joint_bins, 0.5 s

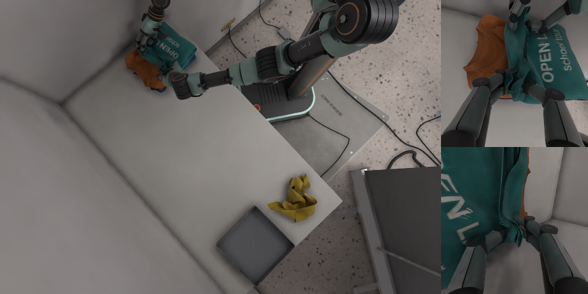R joints 26 -7 43 31 -38 -55, 655 -80 102, 52 42 -74, 60 43 67, 0, tips 0 -10 145, 12 6 147, -12 8 146. L joints 22 -7 50 37 -56 24, 583 23 104, 29 -60 -75, -80 -58 16, 0, tips 0 11 144, 12 -4 147, -12 -4 146. Torso joints 942. Base. Camera 455 500 1322, -2 -10 -99, -98 19 0

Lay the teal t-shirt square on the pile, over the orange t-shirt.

129 128 127 128 130 127 0 128 128 128 128 128 128 128 128 128 128 128 127 128 130 127 0 128 128 128 128 128 128 128 128 128 128 128 128 128
